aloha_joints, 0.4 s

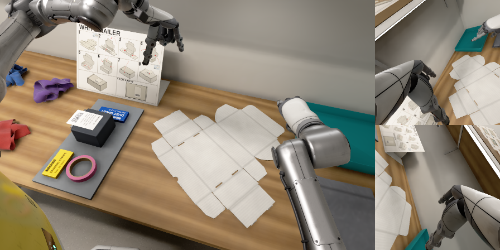R joints 53 47 -49 99 51 -32 -12, 790 -109 245, 62 16 -77, 28 87 41, 72, tips 9 -10 133, 17 108 136, 6 47 80, -11 44 71. L joints 68 67 -40 134 69 -99 75, 575 219 389, 0 0 -100, -100 0 0, 74, tips 9 10 133, 17 -112 134, 7 -47 80, -11 -43 71. Torso joints 763. Base. Camera 233 -254 754, 45 48 -76, 75 -66 3
[1.194, 1.178, -0.695, 2.339, 1.206, -1.720, 1.302, 0.71, 0.009, 0.010, 0.133, 0.017, -0.112, 0.134, 0.007, -0.047, 0.080, -0.011, -0.043, 0.071, 0.926, 0.817, -0.850, 1.731, 0.897, -0.554, -0.214, 0.69, 0.009, -0.010, 0.133, 0.017, 0.108, 0.136, 0.006, 0.047, 0.080, -0.011, 0.044, 0.071, 0.763, 0.000, 0.000, 0.000]

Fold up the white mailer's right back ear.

[1.193, 1.178, -0.695, 2.340, 1.207, -1.720, 1.303, 0.71, 0.009, 0.010, 0.133, 0.017, -0.112, 0.135, 0.007, -0.047, 0.080, -0.011, -0.043, 0.072, 0.896, 0.759, -0.783, 1.627, 1.206, -0.839, -0.208, 0.69, 0.009, -0.010, 0.133, 0.017, 0.112, 0.134, 0.006, 0.047, 0.080, -0.011, 0.044, 0.071, 0.763, 0.000, 0.000, 0.000]
